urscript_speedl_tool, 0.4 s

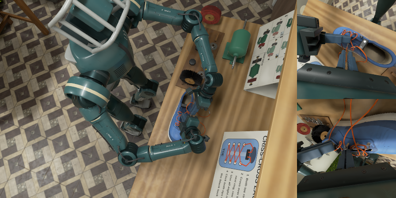R 64 1135 294, -21 63 74, -34 67 -66, 2. L 112 1120 313, -37 83 -43, -3 45 89, 8. Base. Camera 1252, -9 94 32, 100 10 0

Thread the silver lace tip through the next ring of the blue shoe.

speedl(in_tool([-0.035, -0.016, -0.001, 0.03, -0.10, 0.33]), a=5) # right
rq_move(254) # right
speedl(in_tool([0.002, 0.002, -0.056, 0.00, 0.00, 0.00]), a=5) # left
rq_move(234) # left
set_base([0.000, 0.000, 0.000])
